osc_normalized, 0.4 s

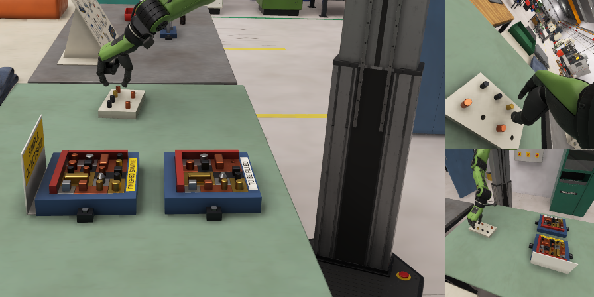R 396 -629 63, -24 -10 -97, 35 -94 1, 20, tips 15 22 124, 15 71 126, 6 44 74, -10 41 66. Base. Camera 1784 195 558, -86 -32 -39, -36 93 4

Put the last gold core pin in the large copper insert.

[0.003, -0.001, -0.109, 0.025, -0.005, 0.060, 0.76, 0.005, 0.032, 0.000, 0.001, -0.051, 0.001, 0.000, 0.000, 0.000, 0.000, 0.000, 0.000, 0.000, 0.000, 0.000]
